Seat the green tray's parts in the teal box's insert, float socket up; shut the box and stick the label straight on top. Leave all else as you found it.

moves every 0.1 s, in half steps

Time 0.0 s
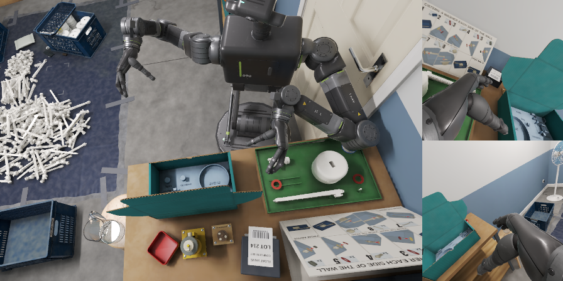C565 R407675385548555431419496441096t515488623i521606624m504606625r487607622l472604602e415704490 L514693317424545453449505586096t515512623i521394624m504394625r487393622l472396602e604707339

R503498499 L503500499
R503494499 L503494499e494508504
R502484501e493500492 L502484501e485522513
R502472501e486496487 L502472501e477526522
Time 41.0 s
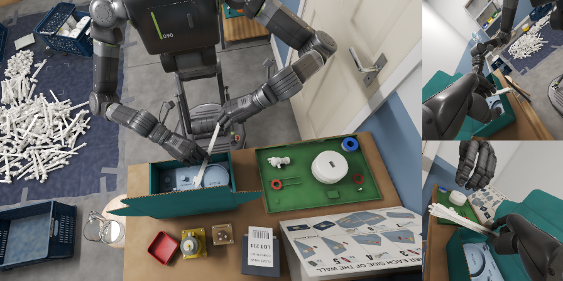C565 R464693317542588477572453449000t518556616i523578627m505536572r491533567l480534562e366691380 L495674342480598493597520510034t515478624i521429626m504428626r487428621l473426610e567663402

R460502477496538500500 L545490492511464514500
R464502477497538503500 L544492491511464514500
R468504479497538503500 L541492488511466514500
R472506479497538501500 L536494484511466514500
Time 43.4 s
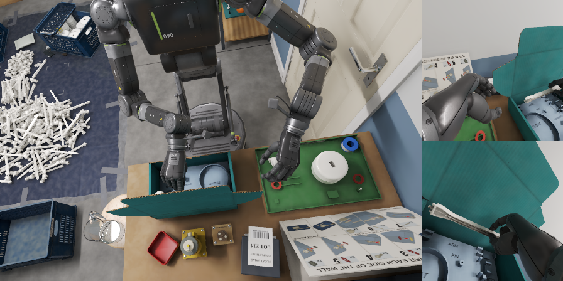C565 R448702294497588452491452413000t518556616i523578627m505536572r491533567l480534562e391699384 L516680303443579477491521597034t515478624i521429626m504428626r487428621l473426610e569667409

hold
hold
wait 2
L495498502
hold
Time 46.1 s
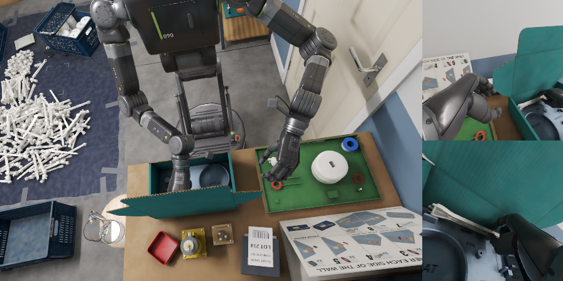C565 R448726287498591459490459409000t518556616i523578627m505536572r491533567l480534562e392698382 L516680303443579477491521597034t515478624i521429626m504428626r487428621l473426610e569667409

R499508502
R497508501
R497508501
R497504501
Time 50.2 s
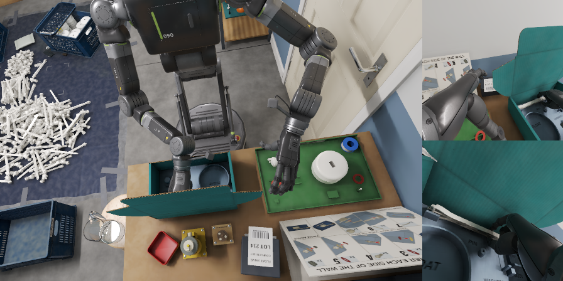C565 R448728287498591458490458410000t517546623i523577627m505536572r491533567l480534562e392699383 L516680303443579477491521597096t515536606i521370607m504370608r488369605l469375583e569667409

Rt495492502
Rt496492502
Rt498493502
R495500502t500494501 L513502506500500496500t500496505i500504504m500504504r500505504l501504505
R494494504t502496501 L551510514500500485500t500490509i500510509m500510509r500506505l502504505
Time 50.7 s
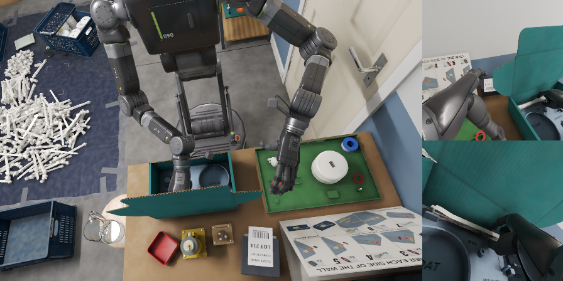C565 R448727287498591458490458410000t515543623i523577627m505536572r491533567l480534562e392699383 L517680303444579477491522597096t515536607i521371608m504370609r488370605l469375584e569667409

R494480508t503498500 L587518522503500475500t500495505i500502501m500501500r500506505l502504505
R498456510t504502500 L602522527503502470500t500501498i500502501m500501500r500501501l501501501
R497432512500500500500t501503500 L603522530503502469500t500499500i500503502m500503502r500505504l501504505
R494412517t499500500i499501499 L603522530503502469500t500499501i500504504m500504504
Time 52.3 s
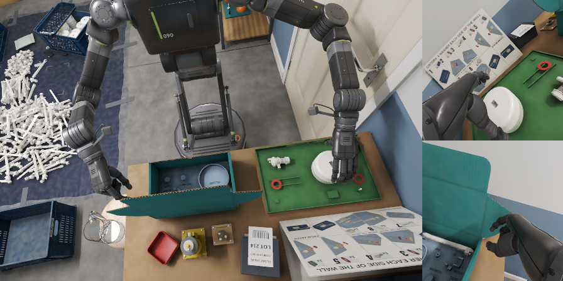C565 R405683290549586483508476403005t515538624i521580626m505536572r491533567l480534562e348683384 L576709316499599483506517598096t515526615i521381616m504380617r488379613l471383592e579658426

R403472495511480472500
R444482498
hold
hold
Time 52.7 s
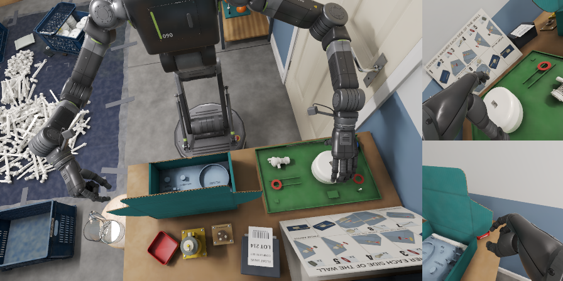C565 R392680289560579492513479403005t515538624i521580626m505536572r491533567l480534562e343679385 L576709316499599483506517598096t515526615i521381616m504380617r488379613l471383592e579658426

R501498503500500500500
hold
hold
hold
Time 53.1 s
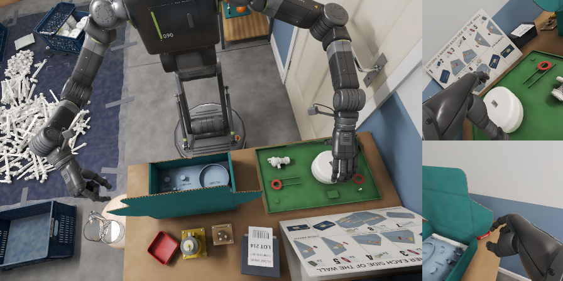C565 R393680289560579492514480403005t515538624i521580626m505536572r491533567l480534562e343679385 L576709316499599483506517598096t515526615i521381616m504380617r488379613l471383592e579658426

R499500502
L500496500
R501500503
hold
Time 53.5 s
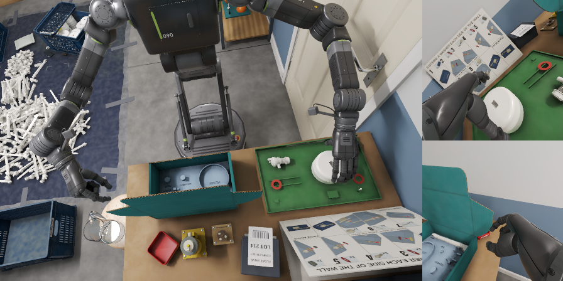C565 R393680289560579492513480403005t515538624i521580626m505536572r491533567l480534562e343679385 L576709316499599483506517598096t515526615i521381616m504380617r488379613l471383592e579658426

hold
hold
L506510501
L512522499
L509530500
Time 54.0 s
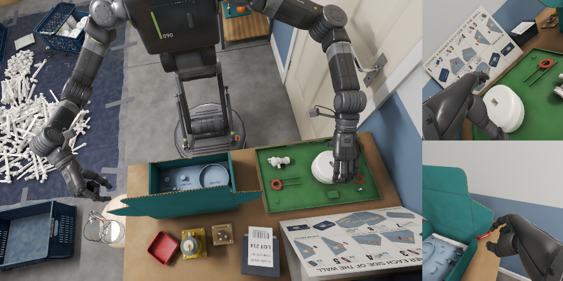C565 R393680289560579492513480403005t515538624i521580626m505536572r491533567l480534562e343679385 L578712316499599483506517598096t515526615i521381616m504380617r488379613l471383592e578659425

L502528501
L499528502
L499524502
L499516502
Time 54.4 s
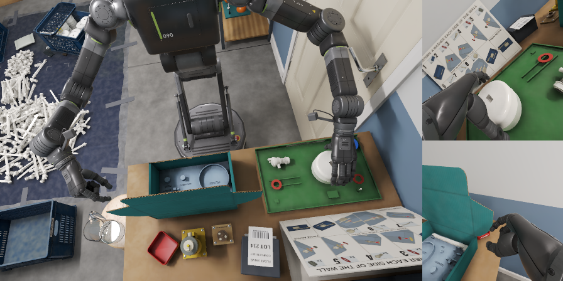C565 R393680289560579492514480403005t515538624i521580626m505536572r491533567l480534562e343679385 L578717316499599483506517598096t515526615i521381616m504380617r488379613l471383592e577662424

hold
hold
hold
Lt500496502i500505503m500506503r500505504l500504503
Lt500495503
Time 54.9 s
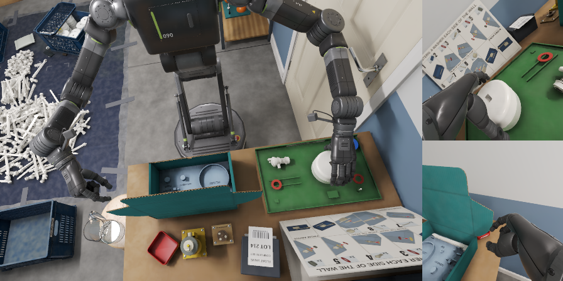C565 R393680289560579492514480403005t515538624i521580626m505536572r491533567l480534562e343679385 L578718316499599483506517598096t515524616i521383617m504383619r488381615l472385594e577662424

Li500504503m500505503r500506504l500503503
Li500503503m500504503r500507504l500503503
Li500503503m500504503r500507503l500504504
Lt500499501i500506503m500504503r500506503l500505504
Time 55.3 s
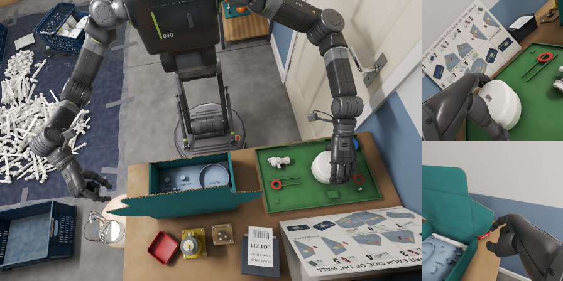C565 R393680289560579492514480403005t515538624i521580626m505536572r491533567l480534562e343679385 L578718316499599483506517598096t515520618i521387621m504388622r488390620l471389598e577662424

Lt500497502i500508504m500505503r500505502l500504503
Li500508503m500505502r500504502l501506504
Lt500495503m500506502r500504501l501507504
Lt500495503i501500500m500505501r500505501
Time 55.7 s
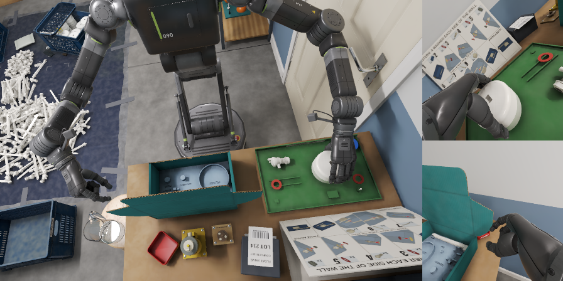C565 R393680289560579492513480403005t515538624i521580626m505536572r491533567l480534562e343679385 L578718316499598483506517598096t515519620i521394624m504394625r488395622l472397603e577662424

Lt500499500i500498500r499505500
Lt500492502i500502501m500501500r499502500l500501501
Lt499484504i499507502m500503500r500501500
Lt499480505i499509503m500505501r501503501
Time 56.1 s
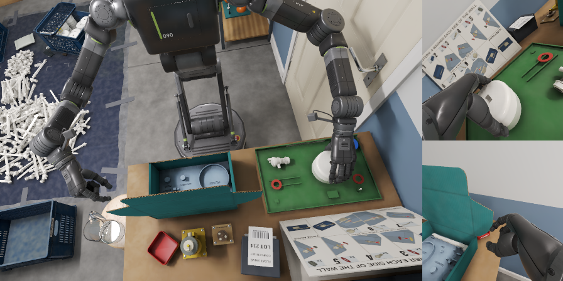C565 R393680289560579492514480403005t515538624i521580626m505536572r491533567l480534562e343679385 L578718316499599483506517598096t516515621i521392623m504394625r487396621l472398604e577662424

Lt499484504m500506501
Li500509502
Lt499485503
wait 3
L495476502
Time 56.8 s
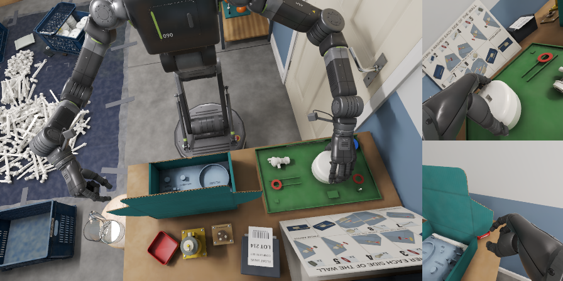C565 R393680289560579492514480403005t515538624i521580626m505536572r491533567l480534562e343679385 L578717316499599483506517598096t516514622i522392623m504394625r488397622l472399604e577662424

L488454501498502499500t497486503i499510503m501506501
L465440499498506499500
L436446501500512500500t498485503i499507502m501509501r500502500l500501500
L407450501500516500500t502483504i500506501m500509500l500503502
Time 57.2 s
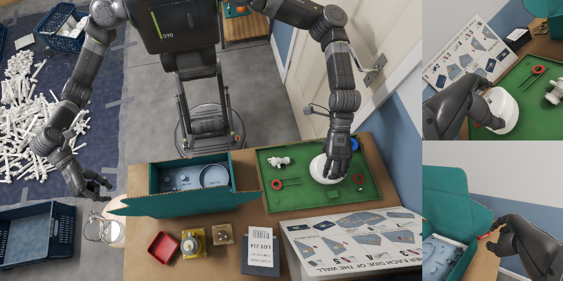C565 R393680289560579492514480403005t515538624i521580626m505536572r491533567l480534562e343679385 L569707316498598482511518598082t513501625i521406627m504401626r488400622l473400604e578659425

L394452500500518500500t502486503i500506500m500508499r499500500l500507503
L410460500500514500500i500505499m500506499r500501500l500506503
L449478501500508500500t500514498i501489497m500500499r500499500l500502501
Lt500512497m500504500r500503499l500494497e502494496
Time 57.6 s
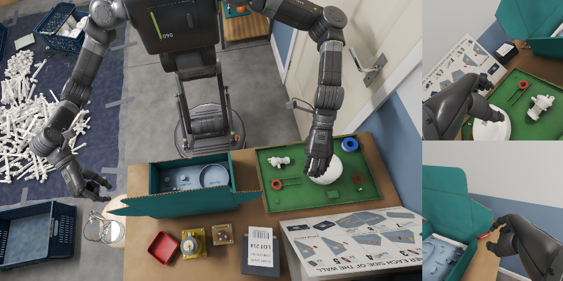C565 R393680289560579492513480403005t515538624i521580626m505536572r491533567l480534562e343679385 L554701316497598483519518597074t515496627i521408627m504407625r488400622l472405607e578659423

Lt500511497i500493498m500505500r500504500l500498499
Lt500503498i500501499r500504500l500501501
Lt500499499m500505500r500505500l500497498
Lt500496500i500504500m500505500l500497499
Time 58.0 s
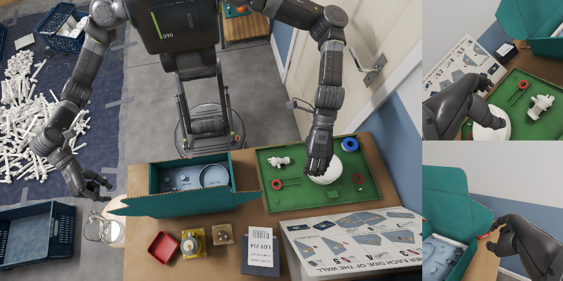C565 R393680289560579492514480403005t515538624i521580626m505536572r491533567l480534562e343679385 L555701316497598483519518597076t515501624i521406625m504414625r488406622l473403606e578658423

Lt500495500i500505500m500505500r500504500l500501500
Lt500495500m499505500r500505500l500505502
Lt500495500i500504500m499505500r500505500l500502501
Lt500495500i500504500m500505500r500505500l500496498
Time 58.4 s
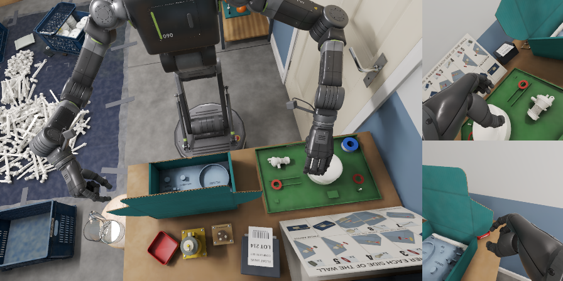C565 R393680289560579492513480403005t515538624i521580626m505536572r491533567l480534562e343679385 L555701316497598483519518597064t515495624i521411626m504420625r488411622l472404607e578658423

Lt500495500i500505500m500505500r500505500l500499500
Lt500495500i500504500m500505500r500505500
Lt500495500i500505500m500505500r500505500l500497498
Lt500495500i500505500m500505500r500505500l500499500
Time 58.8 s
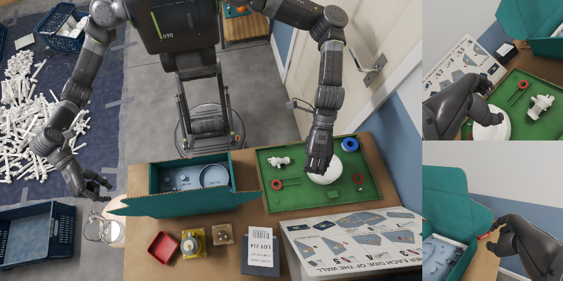C565 R393680289560579492513480403005t515538624i521580626m505536572r491533567l480534562e343679385 L555701316497598483519518597053t515489624i521417626m504426625r488417622l473402606e578658423

Lt500496500i500505500m500505500r500505500l500504502
Lt500496500i500505500m500505500r500505500
Lt500496500i500505500m500505500r500505500l500503501
Lt500496500i500505500m500505500r500505500l500504501
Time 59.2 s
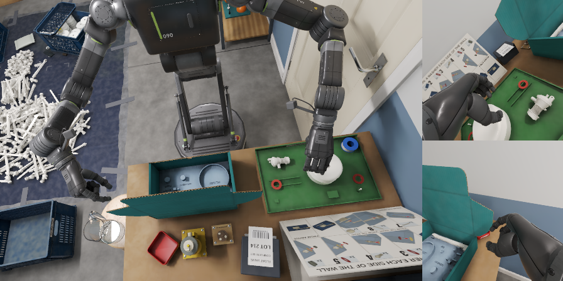C565 R393680289560579492513480403005t515538624i521580626m505536572r491533567l480534562e343679385 L555701316497598483519518597042t515485624i521423626m504432625r488423622l473407608e578658423

Lt500496500i500505500m500505500r500505500l500503501
Lt500496500i500505500m500505500r500505500l500508502
Lt500496500i500505500m500505500r500505500l500508501
Lt500496500i500505500m500505500r500505500
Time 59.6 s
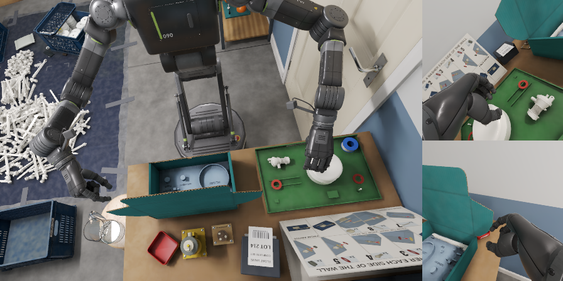C565 R393680289560579492513480403005t515538624i521580626m505536572r491533567l480534562e343679385 L555701316497598483519518597031t515480624i521429626m504438625r488429622l473416609e578658423

Lt500496500i500506500m500505500r500505500l500504500
Lt500496500i500506500m500505500r500505500l500505500
Lt500496500i500506500m500505500r500505500l500505500
Lt500495500i500506500m500505500r500505500l500504500
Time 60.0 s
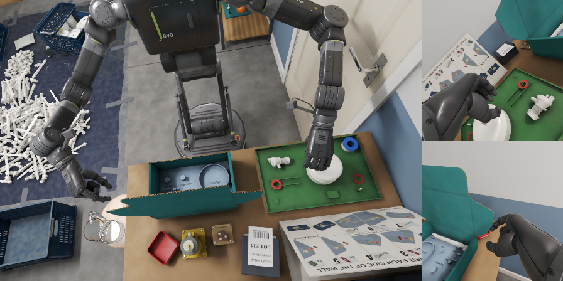C565 R393680289560579492513480403005t515538624i521580626m505536572r491533567l480534562e343679385 L555701316497598483519518597020t515476624i521436626m504444625r488436622l473421609e578658423

Lt500495500i500506500m500505500r500505500l500504500
Lt500495500i500506500m500504500r500505500l500505500
Lt500495500i500506500m500503500r500505500
Lt500495500i500506500r500505500l500505500
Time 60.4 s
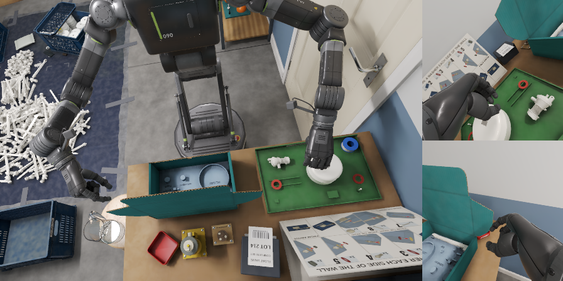C565 R393680289560579492513480403005t515538624i521580626m505536572r491533567l480534562e343679385 L555701316497598483519518597008t515470625i521443626m504449626r488442622l472426609e578658423

Lt500495500i500506500r500505500l500505500
Lt500495500i500506500r500505500l500505500
L504496502t499500500i500494500m500490500r500495500l500508500
L517496501503496499500t500507500i500487499m500489499r500489500l500501500
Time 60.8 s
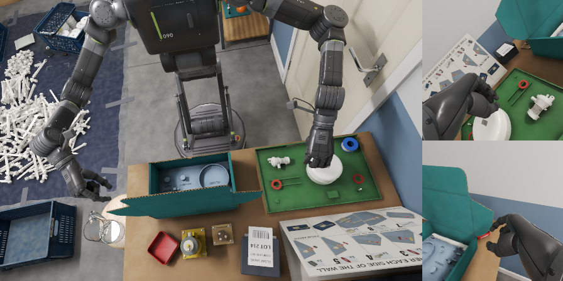C565 R393680289560579492513480403005t515538624i521580626m505536572r491533567l480534562e343679385 L555701316497598483519517597005t515466625i521446626m504445625r488443622l472434609e578658423

L530496501504492500500t500513500i500482500m500485500r500483500l500493500
L538496500507492499500t500517500i500484500m500485500r500482500l500487500
L538496500507492499500t500518500i500480500m500483501r500481500l500486500
L536496499507492499500t500518500i500480500m500481501r500486500l501485500
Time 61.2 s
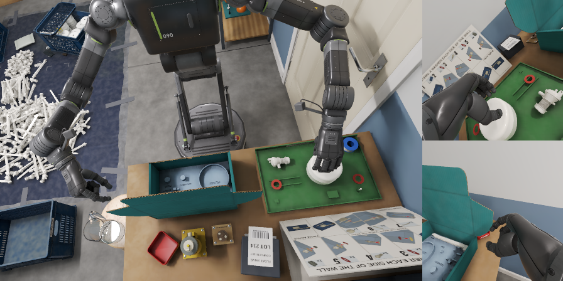C565 R393680289560579492513480403005t515538624i521580626m505536572r491533567l480534562e343679385 L563701315498599487513513598046t515485625i521423626m504426626r488421622l472420610e578657422

L536498499504492500500t500518499i500479499m500478500r500484500l501485498
L533502500504492500500t500519500i500481500m500479500r500483499l501486496
L530508501504494500500t500518498i500483498m500478499r500482500l500489495
L523514502504496500500t500518496i500484496m500480497r500480497l499485492
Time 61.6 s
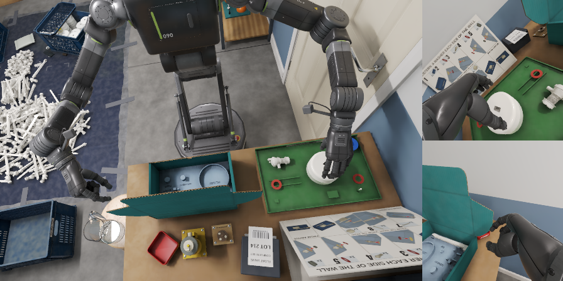C565 R393680289560579492513480403005t515538624i521580626m505536572r491533567l480534562e343679385 L569702315499600491509509599094t515508624i521398625m504399626r488400622l474406607e578657421

L522518501503496499500t500517492i500484492m500483494r500480494l499482489
L519522502503494499500t500516492i500484491m500487493r500487494l499480487
L517520501503496499500t499511494m500489494r500491494
Lm500493496r500494496
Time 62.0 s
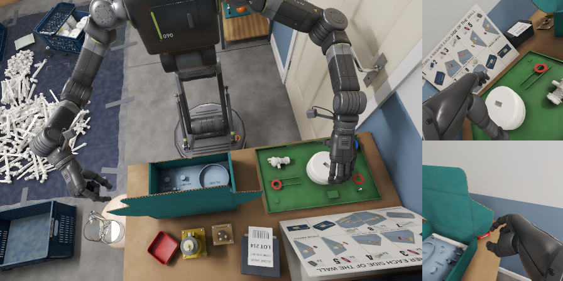C565 R393680289560579492513480403005t515538624i521580626m505536572r491533567l480534562e343679385 L573707315499600493506507600096t515525616i521381616m504382618r488383615l473385595e577658420

Lt500502499l499496497
hold
hold
L499514502t500500499
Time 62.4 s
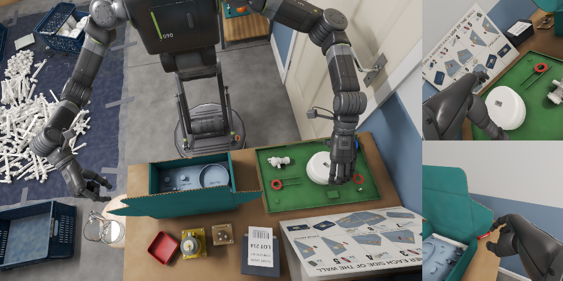C565 R393680289560579492513480403005t515538624i521580626m505536572r491533567l480534562e343679385 L573707315499600493506507600096t515526615i521380615m504380617r488379613l472383592e577659420

L499532502501500498500
L498540504
L499534502
L499532502
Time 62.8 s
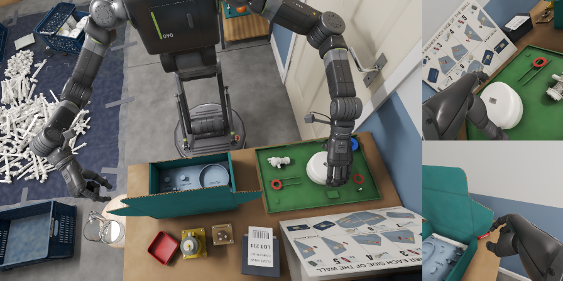C565 R393680289560579492514480403005t515538624i521580626m505536572r491533567l480534562e343679385 L573715315500600493506507600096t515526615i521380615m504380617r488379613l472383592e576661420

L499528502
L499516502
L499504502
hold
hold
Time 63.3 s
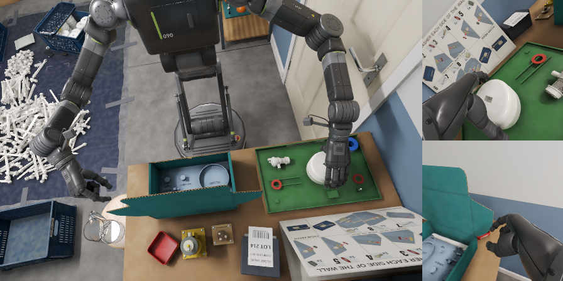C565 R393680289560579492514480403005t515538624i521580626m505536572r491533567l480534562e343679385 L573718315500600493506507600096t515526615i521380615m504380617r488379613l472383592e575663419

hold
Lt500497503i500505504m500506504r500505504l500504504
Lt500496503
Lt500496503i500506504r500506504l500505504
Lt500497501i500508504m500505503r500506504l500505504
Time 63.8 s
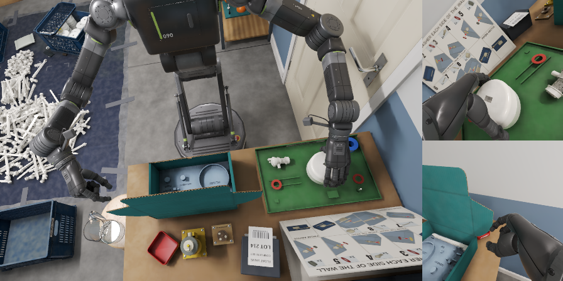C565 R393680289560579492514480403005t515538624i521580626m505536572r491533567l480534562e343679385 L573718315500600493506507600096t515522618i521386619m504385621r488385617l472388597e575663419

Lt500498501i500507504m500505503r500506503l500505503
Lt500498501i500506503m500505503r500506503l500505503
Lt500497502i500505503m500505503r500506502l500504503
Lt500497502i500501501m500505502r500505502l500504503
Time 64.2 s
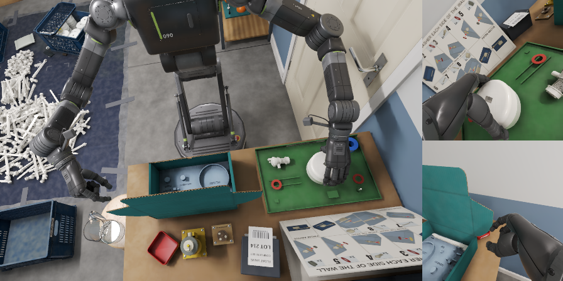C565 R393680289560579492513480403005t515538624i521580626m505536572r491533567l480534562e343679385 L573718315500600493506507600096t515519619i521392623m504391624r488392621l472393601e575663419

Lt500495503m500506501r500504501
Lt500497502m500505501r500505501l500504502
Lt501499500m500506500r500505500
Lt501491502i500507502m500502500l500503502
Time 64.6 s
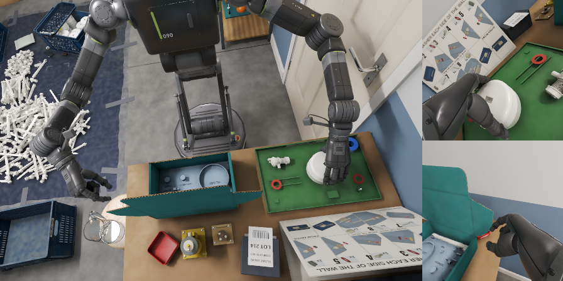C565 R393680289560579492513480403005t515538624i521580626m505536572r491533567l480534562e343679385 L573718315500600493506507600096t515519620i521391623m504396625r488398622l472398603e575663419

Lt500484504i500510503m500503500
Lt499480505i500512504m500504501
Lm500505501r500503501
Lr500504501
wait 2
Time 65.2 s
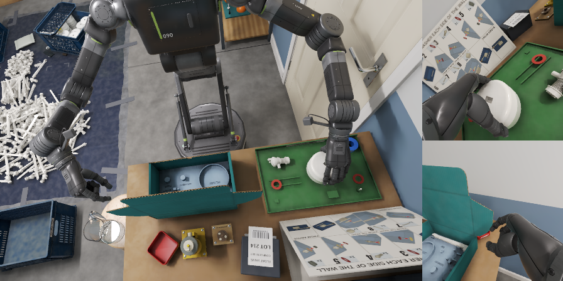C565 R393680289560579492514480403005t515538624i521580626m505536572r491533567l480534562e343679385 L573718315500600493506507600096t515516621i521392623m504395625r488399622l472400605e575663420

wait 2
L497478501
L490456502
L469442501498504499500
L440444501500510500500t498484504m501506501
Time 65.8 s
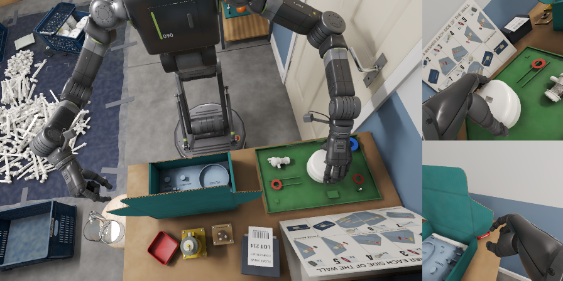C565 R393680289560579492514480403005t515538624i521580626m505536572r491533567l480534562e343679385 L571712315500600493507507600096t515515621i521392623m503395625r488398622l472400605e576661420

L414446500500514500500
L399448500500518500500
L392452501500518500500
L392452501500520500500e492498474
